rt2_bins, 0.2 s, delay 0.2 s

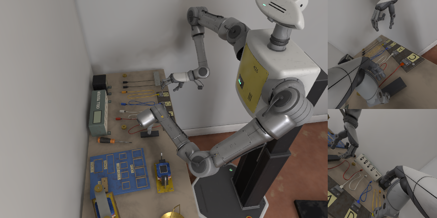R 402 -378 133, 50 -21 -84, 87 5 50, 71, tips 12 8 134, 25 94 136, 7 94 136, -11 44 72. L 549 -139 60, 0 -2 -100, 2 100 -2, 44, tips 14 -21 134, 26 -81 136, 6 -81 135, -10 -43 71. Base. Camera 591 752 1109, -10 -70 -71, -99 14 0

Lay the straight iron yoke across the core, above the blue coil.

0 128 128 128 128 128 128 81 128 128 128 128 128 128 128 128 128 128 128 128 128 128 116 128 128 128 148 128 128 128 128 128 128 128 128 128 128 128 128 128 128 128
